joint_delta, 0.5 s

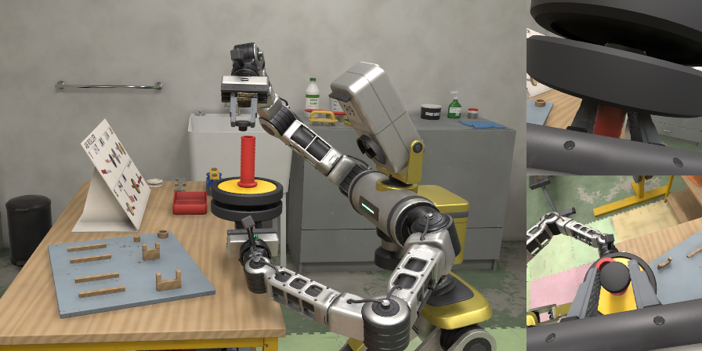R joints 127 29 -74 72 -49 84 -15, 430 -29 384, 18 72 -67, 97 -23 1, 34. L joints 68 46 -73 104 4 40 -102, 423 1 152, -7 -96 26, -100 7 0, 33. Torso joints 230. Base. Camera 711 1316 618, -23 -94 -26, -97 23 2

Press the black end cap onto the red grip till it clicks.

R518460503476500498522490 L499500502501502499499469 B500500500
